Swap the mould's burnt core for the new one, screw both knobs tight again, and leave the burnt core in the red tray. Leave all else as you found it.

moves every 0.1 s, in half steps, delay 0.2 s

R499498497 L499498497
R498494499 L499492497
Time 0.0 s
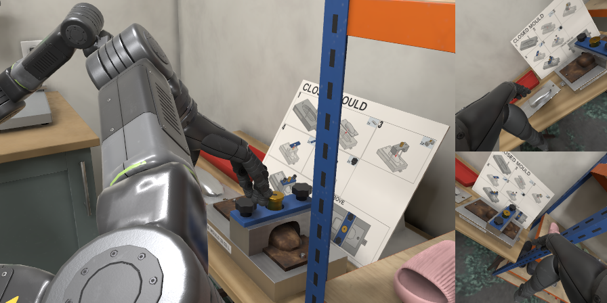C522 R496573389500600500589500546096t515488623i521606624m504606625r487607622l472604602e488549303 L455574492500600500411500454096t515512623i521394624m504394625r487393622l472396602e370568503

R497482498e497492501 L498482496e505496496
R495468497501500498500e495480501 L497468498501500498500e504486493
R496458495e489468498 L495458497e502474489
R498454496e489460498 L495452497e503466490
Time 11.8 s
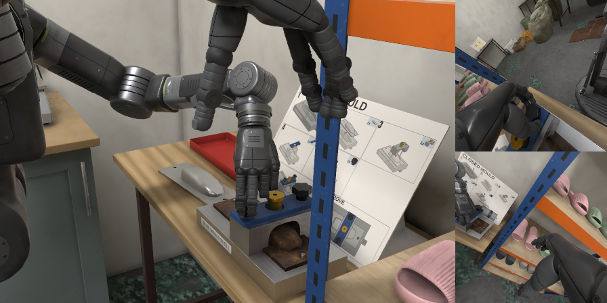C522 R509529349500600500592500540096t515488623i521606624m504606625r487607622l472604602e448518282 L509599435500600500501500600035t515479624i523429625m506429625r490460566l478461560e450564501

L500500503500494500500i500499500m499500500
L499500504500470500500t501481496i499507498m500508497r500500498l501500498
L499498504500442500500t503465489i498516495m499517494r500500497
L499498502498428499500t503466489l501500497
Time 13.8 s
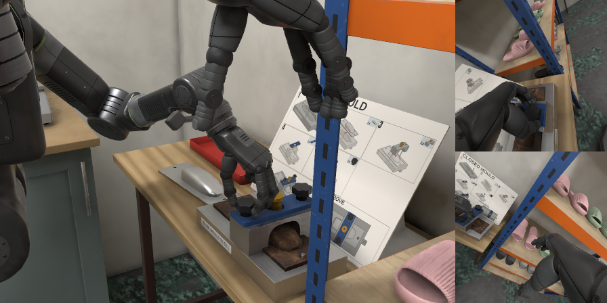C522 R509529349500600500592500540096t515488623i521606624m504606625r487607622l472604602e448518282 L509598435500600500412500548032t514478624i524431625m505431625r490459558l478459553e437576501

L510498497t501507500i500492500m500492500r500501503l500500502
L517498488t501504500i500495500m500494500r500502503l500500503
L515498471t501501500m500498500r500500505l500500503
L512498459t501497500l500500503
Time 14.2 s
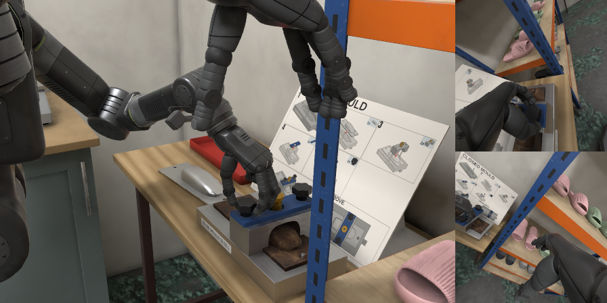C522 R509529349500600500592500539096t515488623i521606624m504606625r487607622l472604602e448518282 L509598435500600500412500548040t513481624i524427625m506427625r490459559l478460553e438576501

L519498459t503492500r500499503
L534498473t503487500r500500502l500500502
L543498501t500486500l501501502
L541498525t497487499
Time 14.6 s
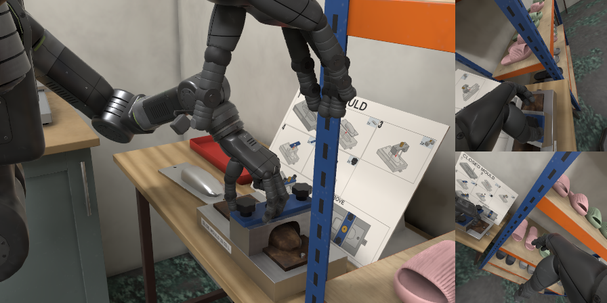C522 R509529349500600500592500540096t515488623i521606624m504606625r487607622l472604602e448518282 L512598429500600500413500548054t514492624i524424625m506423625r491460564l478460557e442575495

L526498548t495491499
L505500558t493497500
L484502553t492505501
L464504536t493511502
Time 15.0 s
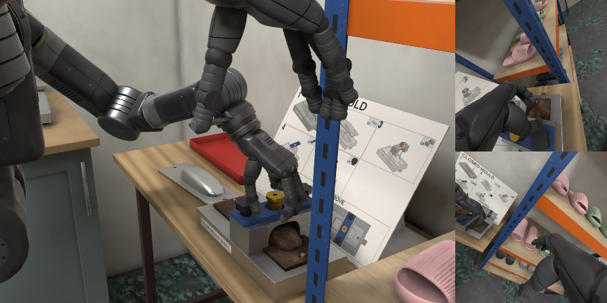C522 R509529348500600500592500539096t515488623i521606624m504606625r487607622l472604602e448518282 L520597429500600500412500548034t521473623i524424625m506423625r491460565l479461559e445573494

L457504507t496515502
L458502479t500516502
L472500458t505514501
L488500447t510508501
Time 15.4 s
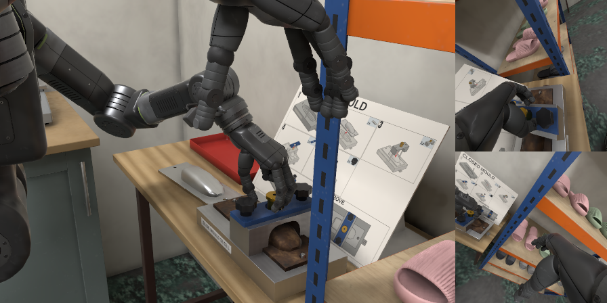C522 R510529350500600500592500540096t515488623i521606624m504606625r487607622l472604602e449518282 L515598437501600500412500548036t508474623i524424625m506423625r491460565l479461559e440574500

L513498452t513500501
L532498469t512491501
L542498498t507487500
L539498525t501486500
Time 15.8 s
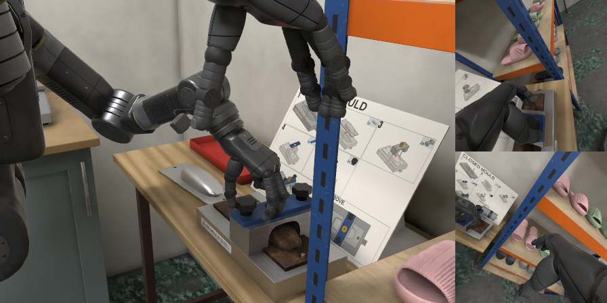C522 R509529349500600500592500540096t515488623i521606624m504606625r487607622l472604602e448518282 L512598428500600500413500549058t513497624i524424625m506423625r491460565l479461559e442575495

L526498548t496488499
L507500559t494493500
L485504557t491501501
L465506541t488511502
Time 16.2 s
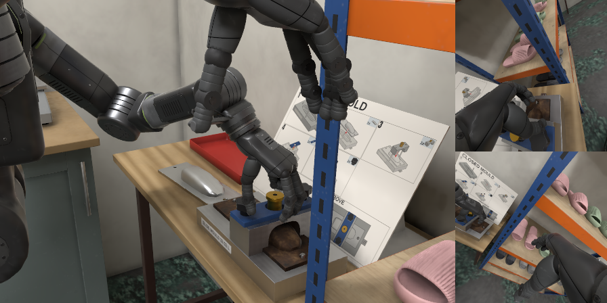C522 R509529348500600500592500539096t515488623i521606624m504606625r487607622l472604602e448518282 L519597428500600499412500548039t527477624i524424625m506423625r491460565l479461559e445573494

L454508513t487518503
L453508486t492525504
L467506458t499526503
L485502445t507519502
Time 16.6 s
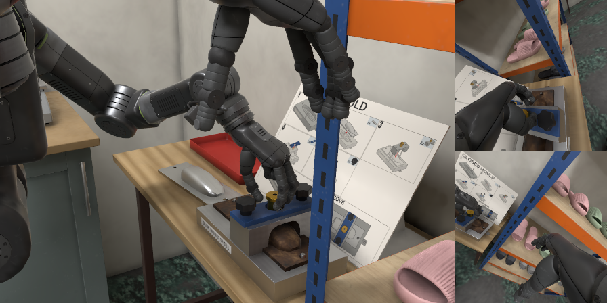C522 R510529350500600500592500540096t515488623i521606624m504606625r487607622l472604602e449518282 L516597436501600500412501548027t511466621i524424625m506423625r491460565l479461559e440574500

L511498450t512508501
L530498468t513496501
L540498498t510489501
L539500525t504485500
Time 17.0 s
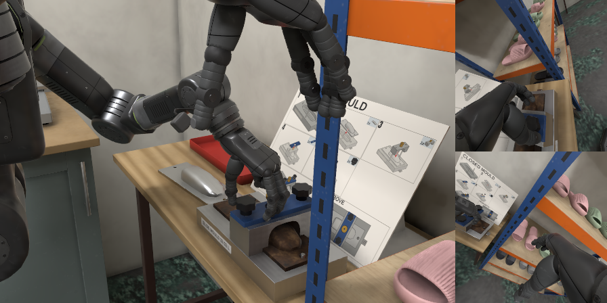C522 R509529349500600500592500540096t515488623i521606624m504606625r487607622l472604602e448518282 L513597428500600500413500549062t509500624i524424625m506423625r491460565l479461559e442575494

L528498548t498484500
L511500560t494485500
L489502560t488492500
L470506548t485504502
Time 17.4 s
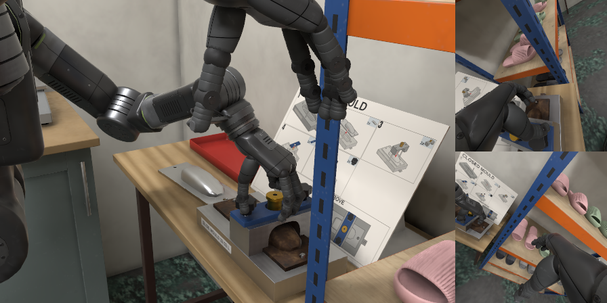C522 R509529348500600500592500539096t515488623i521606624m504606625r487607622l472604602e448518282 L518597427500600499412500548053t530491624i524424625m506423625r491460565l479461559e445574493

L458510521t484516504
L457510494t482526506
L464508469t484536506
L476508456t489544507
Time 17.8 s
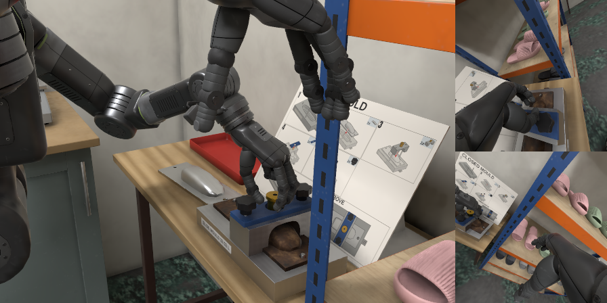C522 R510529349500600500592500539096t515488623i521606624m504606625r487607622l472604602e449518282 L517596435501600499412502547016t521455617i524424625m506423625r491460565l479461559e441574499

L495506461t495549506
L511506476t500551504
L522510505t504548501
L525514533t509542498
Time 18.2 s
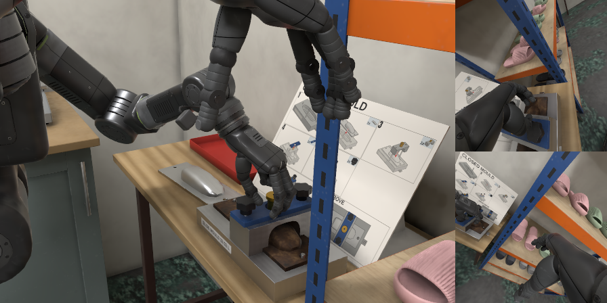C522 R510529349500600500592500540096t515488623i521606624m504606625r487607622l472604602e449518282 L515596427501600499413502549026t503464620i524424625m506423625r491460565l479461559e443575494

L514514554t509536497
L496516566t505531497
L475518561t499528497
L456518549t493529498
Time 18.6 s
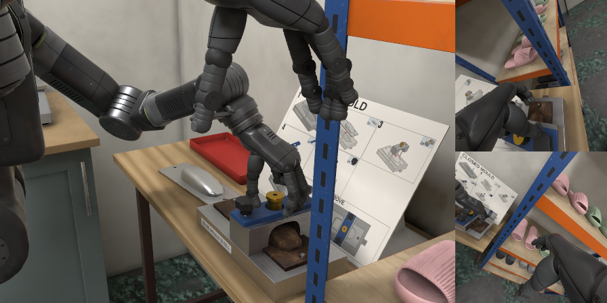C522 R509529348500600500592500539096t515488623i521606624m504606625r487607622l472604602e449518282 L521595428501600499413501549044t519482625i524424625m506423625r491460565l479461559e446573493

L441516527t489533499
L434514509t486538501
L438512502t486543503
L445508505t487547505
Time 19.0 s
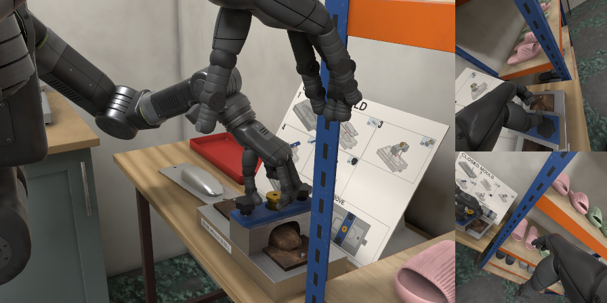C522 R510529349500600500592500539096t515488623i521606624m504606625r487607622l472604602e449518282 L518595434502600498412502547025t528463620i524424625m506423625r491460565l479461559e441575498

L464514517t489544504
L494524518t495520500
L511504509t502491501
Lt504484502m500501500
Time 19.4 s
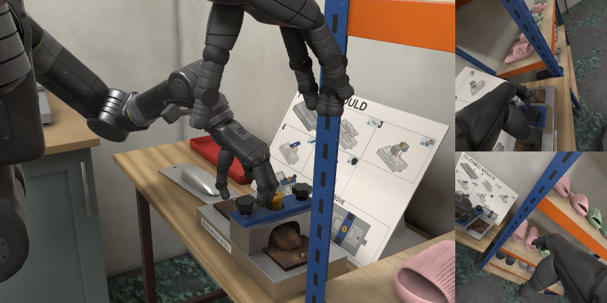C522 R508529350501600500592499540096t515488623i521606624m504606625r487607622l472604602e449518283 L507596434501600500412501548058t512496623i524424625m506423625r491460565l479461559e437577500

Lt504486502
Lt502492501
hold
hold
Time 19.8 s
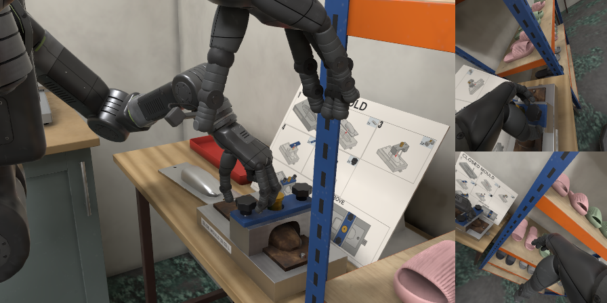C522 R510529349500600500592500539096t515488623i521606624m504606625r487607622l472604602e448518282 L509597435500600500412500548048t514486624i524424625m506423626r491460565l479461559e437576500

L499500504
hold
hold
hold
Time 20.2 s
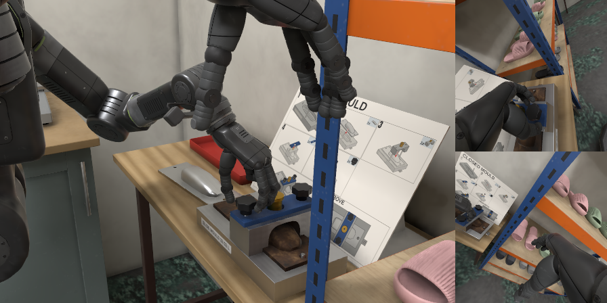C522 R509529349500600500592500540096t515488623i521606624m504606625r487607622l472604602e448518282 L509597435500600500412500548045t515483625i524424625m506423626r491460565l479461559e437576500

hold
L502500468
L507502439
L529502447
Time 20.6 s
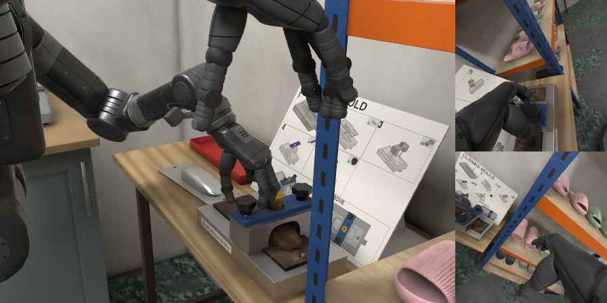C522 R509529349500600500592500539096t515488623i521606624m504606625r487607622l472604602e448518282 L509597435500600500412500548045t515483625i524424625m506423626r491460565l479461559e437576500

L549500480e538482474
L553498511
L542498531
L526498548t494498499
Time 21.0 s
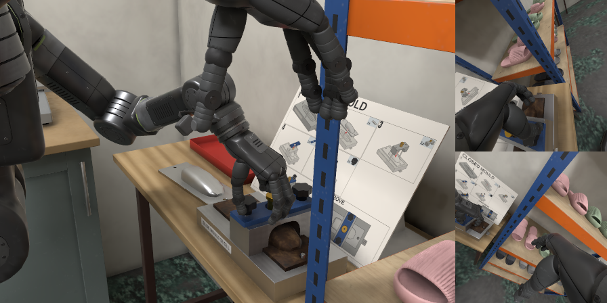C522 R509529348500600500592500539096t515488623i521606624m504606625r487607622l472604602e448518282 L515597426500600500413500549046t518484625i524424625m506423626r491460565l479461559e443575493

L506500561t490502499
L483502558t488508500
L463506540t490516501
L454506507t495518502
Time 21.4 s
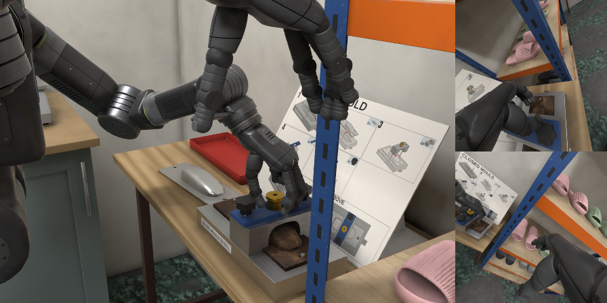C522 R509529349500600500592500539096t515488623i521606624m504606625r487607622l472604602e449518282 L520596433501600500412501548031t517470622i524424625m506423626r491460565l479461559e444573496

L458500479t500512501
L477498459t503504501
L497498452t505499501
L519498459t506494500
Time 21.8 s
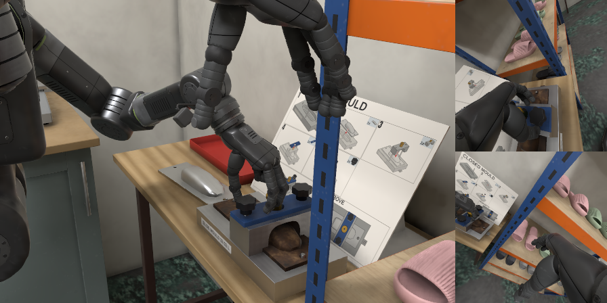C522 R509529349500600500592500540096t515488623i521606624m504606625r487607622l472604602e449518283 L512597434500600500412500548050t509489624i524424625m506423626r491460565l479461559e439575499

L534498476t506489500
L542498502t503486500
L542498528t499486499
L532498553t495488499
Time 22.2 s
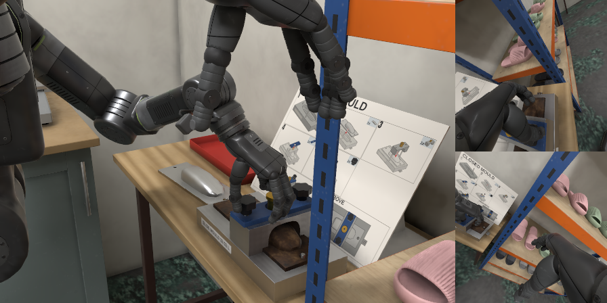C522 R509529349500600500592500539096t515488623i521606624m504606625r487607622l472604602e448518282 L515597426500600500413500548052t519491625i524424625m506423626r491460565l479461559e443575493

L518500570t491494499
L486502573t489503501
L455504557t491510502
L440500514t495509501
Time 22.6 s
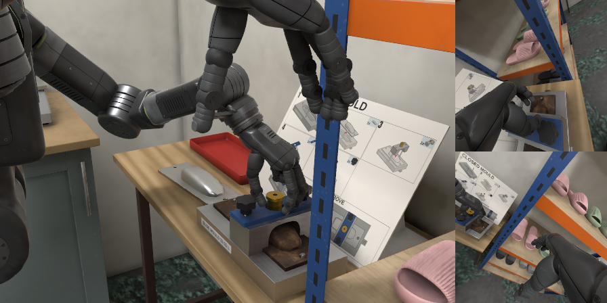C522 R509529349500600500592500539096t515488623i521606624m504606625r487607622l472604602e449518282 L520596435500600500412500548032t518471622i524424625m506423626r491460565l479461559e444573496

L442498477t500506500
L463500473t502504500m500504499
L490498487t503502500
hold
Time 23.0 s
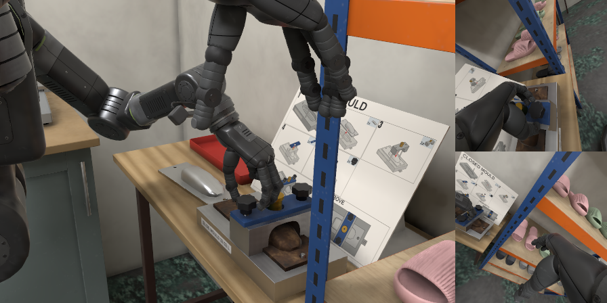C522 R509529349500600500592500540096t515488623i521606624m504606625r487607622l472604602e448518282 L509597436501600500412501548043t512481624i524424625m506423626r491460565l479461559e437576501

hold
hold
Lm500499500
hold
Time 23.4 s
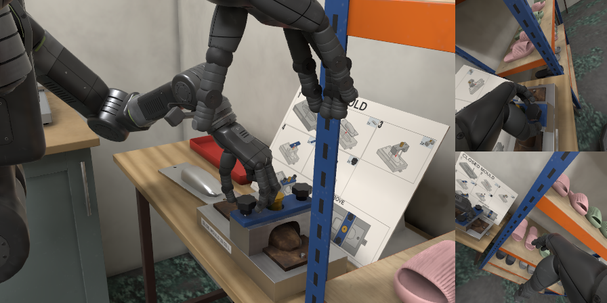C522 R509529349500600500592500539096t515488623i521606624m504606625r487607622l472604602e448518282 L509597435500600500412500548044t515482624i524424625m506424625r491460565l479461559e437576500

hold
L500500500
L501500498
hold
hold
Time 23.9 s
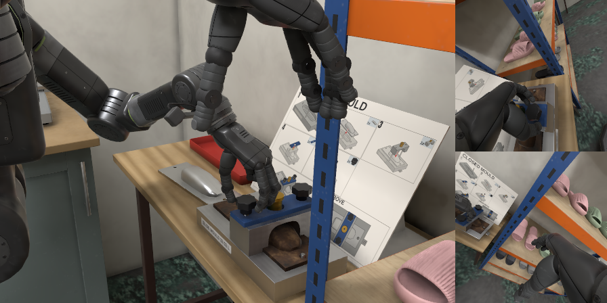C522 R509529349500600500592500540096t515488623i521606624m504606625r487607622l472604602e448518282 L509597435500600500412500548044t515482624i524424625m506423625r491460565l479461559e437576500

L500498503
hold
L500498503500520500500
L500500503500558500500
L499500504502588501500
L501500506500598500500
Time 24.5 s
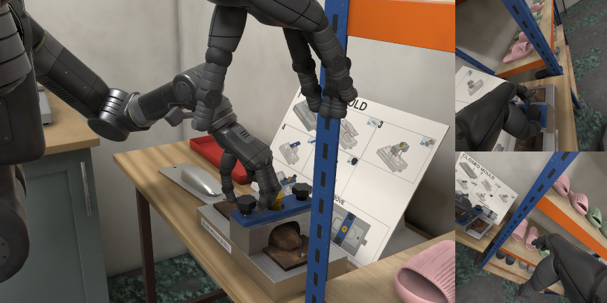C522 R509529349500600500592500539096t515488623i521606624m504606625r487607622l472604602e448518282 L509597435500600500415500553044t515482624i524424625m506423625r491460565l479461559e438576501

L500498503497600500500
L502498501497598500500
L500498500499578502500e549458483
L500498500499540502500e535454504
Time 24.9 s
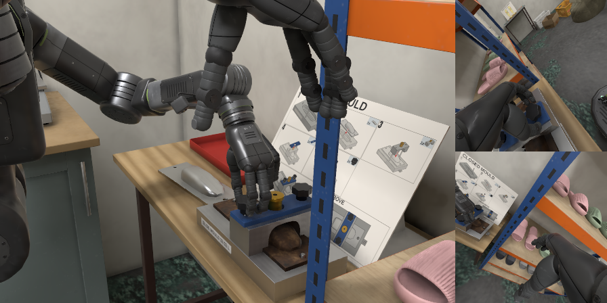C522 R509529349500600500592500540096t515488623i521606624m504606625r487607622l472604602e448518282 L509597435500600501464499593044t515482624i524424625m506423625r491460565l479461559e444567505

L499498502500512500500e521450525
Le516446531
Le516444528
Le515444522
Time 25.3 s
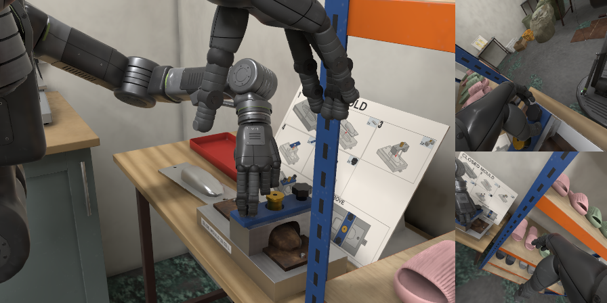C522 R510529349500600500592500539096t515488623i521606624m504606625r487607622l472604602e448518282 L509597435500600500499500600044t515482624i524424625m506423625r491460565l479461559e452557506

Le515442520
L500500503499520502500t500495500i500505500m500505500e522454497
L499500504499558502500
L499498502497566500500m500505500
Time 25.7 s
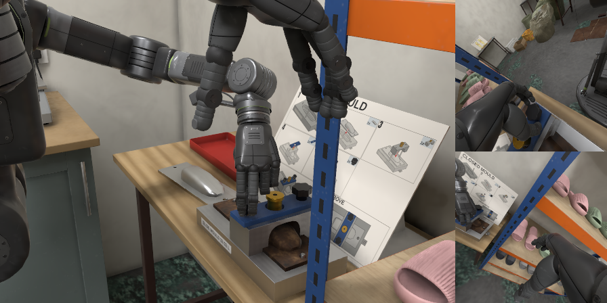C522 R509529349500600500592500540096t515488623i521606624m504606625r487607622l472604602e448518282 L509597435500600501499499600044t515483624i524424625m506423625r491460565l479461559e455546511

L498498499498540499500t500497500i500505500m500505500
Lt500502500m500505500
Li500505500m500505500
L498498503500476500500t501492499i499504499m500503499
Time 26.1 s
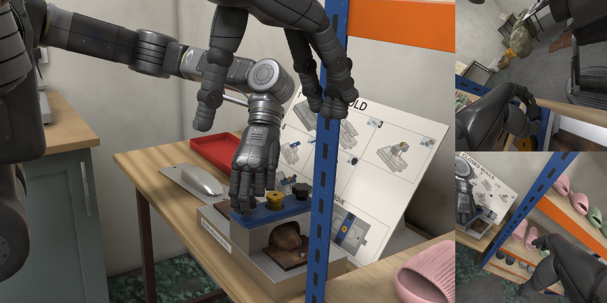C522 R510529349500600500592500540096t515488623i521606624m504606625r487607622l472604602e448518282 L509597435500600500533500594035t515479624i524429625m506429625r491460565l479461559e461543504

L499500504502436501500t503472492i498513496m499512495r499499498l500500498e473498547
L501498506500408500500t505456483i497520493m499520491r500500497
L500498503498406499500t506454478i497524491m499523489l501500497
L499498502498412499500t506454479i497525491m499524489r500500497e474478543
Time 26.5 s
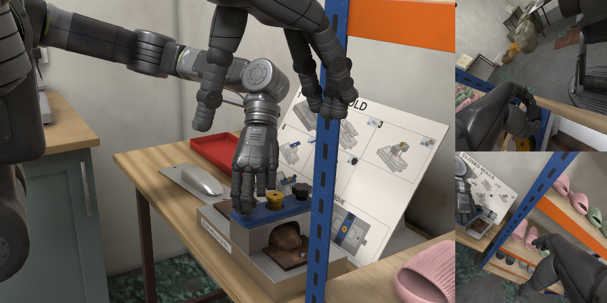C522 R509529349500600500592500540096t515488623i521606624m504606625r487607622l472604602e448518282 L509597435500600501515499599031t514478624i524432625m506431625r490460565l479461559e458543508

L499498502500418500500t506454478i497526490m499525488r500500497l501499498
L499498502500420500500t506455478l500500498
L499498502500418500500r500500497l500500498
L499498502498412499500
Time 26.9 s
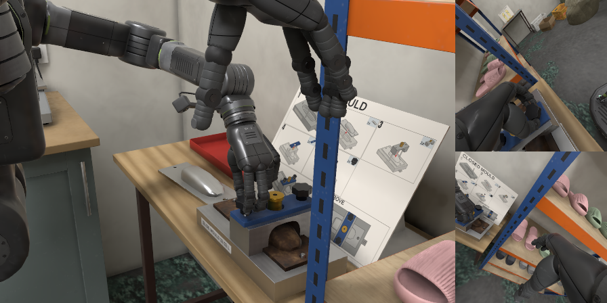C522 R509529349500600500592500540096t515488623i521606624m504606625r487607622l472604602e448518282 L509597435500600501454499589029t514475624i524432625m505432625r490460561l479460556e452539518

L499498502498406499500t509454478i495524491r500499497l500499498
L499498502500400500500
L500498500500394500500
L500498500501390498500r499499499l500499498e532544421
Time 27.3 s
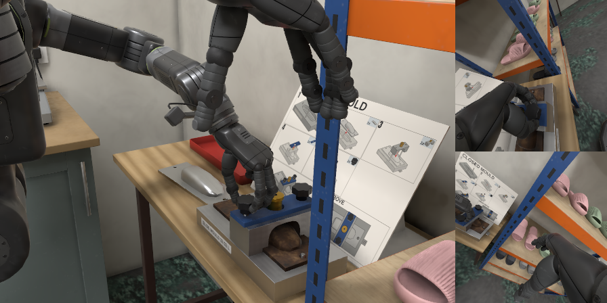C522 R509529349500600500592500539096t515488623i521606624m504606625r487607622l472604602e448518282 L509597435500600500411500546028t512475624i526433625m507432625r491460559l479460554e451545517

L500498500501390498500t510454477
L502496501502392501500
L502494501502394501500t511454477r500499499e531526400
L500492500502404501500e551466423
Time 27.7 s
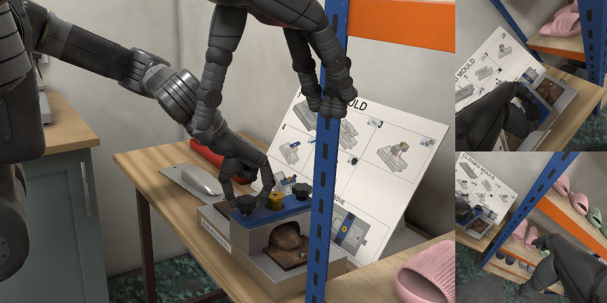C522 R509529349500600500592500540096t515488623i521606624m504606625r487607622l472604602e448518282 L509597435500600500404500472028t512476624i525433625m507432625r490459557l478459551e456555502

L500488500500414500500e568406446
L502486501501426498500e563392456
L502486501503454500500e538428469
L502486501502482501500
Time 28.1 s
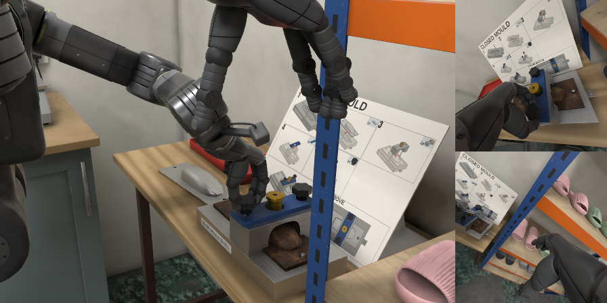C522 R509529349500600500592500539096t515488623i521606624m504606625r487607622l472604602e448518282 L509597435500600499443500418028t512476624i525433625m507432625r490458556l478459551e465550488

Lt512454476i495525490r500499499
L500486503
L502488501
L502494501
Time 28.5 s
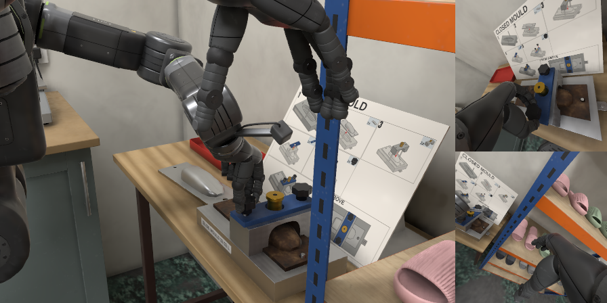C522 R509529349500600500592500539096t515488623i521606624m504606625r487607622l472604602e449518282 L509597435500600500462500408029t513476624i525433625m507432625r490458556l478459551e469542484

L502498501
L502498501
hold
hold
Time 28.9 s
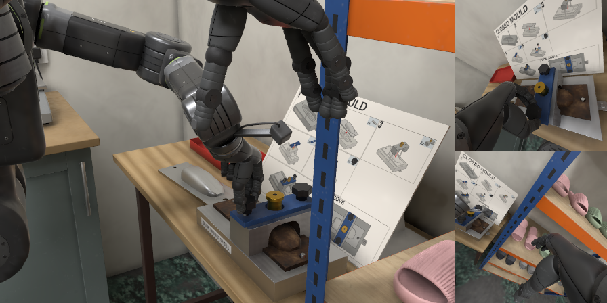C522 R509529349500600500592500540096t515488623i521606624m504606625r487607622l472604602e448518282 L509597435500600500462500408029t516476624i524432625m506432625r490457556l478459551e469542484

Lt506466487i497519494m499517493
L503496500t502489498i499506499m500505499
Lt500501500i500499500m500499500
L502496501t500501500i500499500m501499500
Lt501501500i500498500m500498500
Lt501501500i500498500
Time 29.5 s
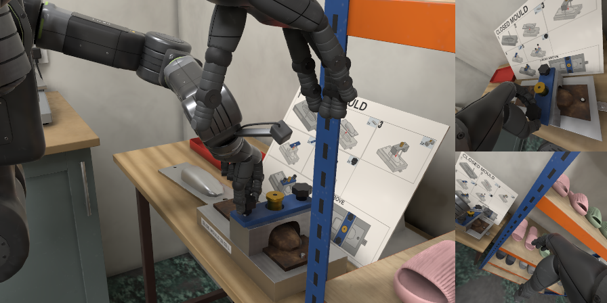C522 R509529349500600500592500540096t515488623i521606624m504606625r487607622l472604602e448518282 L509597435501600500462501408033t515478624i524431626m506430626r490457556l478459551e469542484

Lt501506499i500494499m500495499r500501502l500501501
Lt500507500i500493500m500492499r500501504l500501503
Lt500504500i500496500m500494500r500502507l500501503
Lm500498500l501501506
